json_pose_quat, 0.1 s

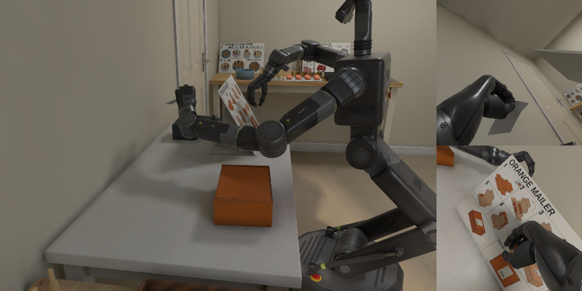R 448 31 961, 0 0 -100, 67 74 0, 10, tips 15 35 124, 21 60 125, 4 60 125, -12 60 122, -27 62 110. L 629 313 1037, 59 -78 -19, -11 15 -98, 0, tips 15 -43 123, 21 -54 125, 4 -53 125, -13 -51 121, -28 -51 109. Base. Camera -165 1455 1330, 47 -81 -35, -87 -50 -1
{"right": {"position": [0.448, 0.031, 0.961], "rotation": [0.001, -0.359, -0.933, -0.002], "gripper": 0.010, "thumb": [0.015, 0.035, 0.124], "index": [0.021, 0.060, 0.125], "middle": [0.004, 0.060, 0.125], "ring": [-0.012, 0.060, 0.122], "little": [-0.027, 0.062, 0.110]}, "left": {"position": [0.629, 0.313, 1.037], "rotation": [0.204, -0.246, 0.731, -0.603], "gripper": 0.000, "thumb": [0.015, -0.043, 0.123], "index": [0.021, -0.054, 0.125], "middle": [0.004, -0.053, 0.125], "ring": [-0.013, -0.051, 0.121], "little": [-0.028, -0.051, 0.109]}, "base": [0.000, 0.000, 0.000]}

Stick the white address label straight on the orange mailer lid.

{"right": {"position": [0.447, 0.034, 0.962], "rotation": [0.000, -0.359, -0.933, -0.001], "thumb": [0.015, 0.034, 0.124], "ring": [-0.012, 0.061, 0.122]}, "left": {"position": [0.628, 0.316, 1.037], "thumb": [0.016, -0.053, 0.120], "index": [0.020, -0.045, 0.121], "middle": [0.004, -0.052, 0.124], "ring": [-0.012, -0.049, 0.120]}, "base": [-0.015, 0.038, 0.059]}
